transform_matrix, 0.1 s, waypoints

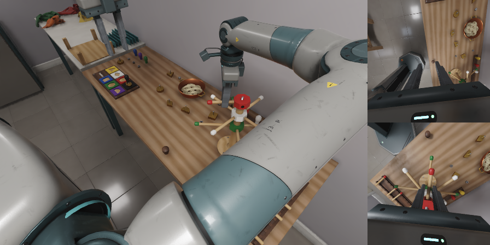R 656 -144 306, 0 0 -100, 90 44 0, 24. L 522 210 497, 0 0 -100, 95 -31 0, 44. Base. Camera 113 -324 803, 56 39 -74, 53 -85 -5
right matrix: -0.440 0.898 0.002 0.656 0.898 0.440 0.002 -0.144 0.001 0.002 -1.000 0.306; gripper: 0.024
left matrix: 0.307 0.952 -0.004 0.522 0.952 -0.307 -0.003 0.210 -0.004 -0.003 -1.000 0.497; gripper: 0.044
base: 0.000 0.000 0.000

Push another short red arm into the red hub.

right matrix: -0.449 0.893 -0.005 0.655 0.893 0.449 -0.001 -0.142 0.001 -0.004 -1.000 0.307
left matrix: 0.306 0.952 -0.003 0.522 0.952 -0.306 -0.004 0.210 -0.004 -0.002 -1.000 0.498
base: 0.000 0.000 0.001
